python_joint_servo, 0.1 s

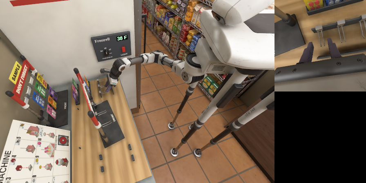R joints 63 73 -79 113 65 -76 25, 806 -15 961, 51 21 -83, 38 -93 0, 40. Torso joints 667. Base. Camera 529 583 1683, 5 -62 -78, -100 -6 -1
arm.servo_j([1.092, 1.277, -1.371, 1.971, 1.127, -1.328, 0.428])
arm.gripper.move(0.040)
torso.move(0.667)
base.move(0.000, 0.000, 0.000)

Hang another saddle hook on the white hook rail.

arm.servo_j([1.098, 1.272, -1.375, 1.966, 1.126, -1.323, 0.417])
